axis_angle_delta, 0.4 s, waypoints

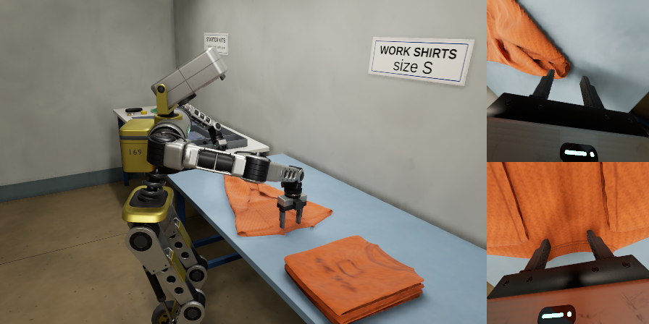R 511 -64 14, 0 0 -100, 89 46 0, 70. L 246 520 50, 25 -49 -84, -38 74 -55, 50. Base. Camera 242 -1301 724, 6 94 -34, 100 -5 2

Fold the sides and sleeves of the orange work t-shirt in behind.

right position: 0.0 0.0 -0.4; rotation: 0.24 -0.97 0.06 0.1
left position: 0.5 -0.9 2.5; rotation: 0.60 -0.04 -0.80 10.3; gripper: 5.1
